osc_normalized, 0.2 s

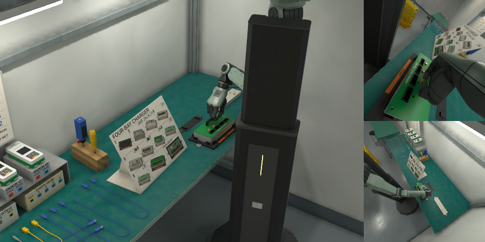R 250 301 76, -1 1 -100, -95 32 1, 0, tips 22 41 129, 25 66 131, 8 53 78, -14 50 69. Base. Camera -1892 -173 1428, 81 25 -53, 30 -95 0

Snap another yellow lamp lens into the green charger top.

[-0.021, -0.005, -0.039, -0.005, -0.009, 0.026, 1.00, 0.000, 0.000, 0.000, 0.000, 0.000, 0.000, 0.000, 0.000, 0.000, 0.000, 0.000, 0.000, 0.000, 0.000, 0.000]
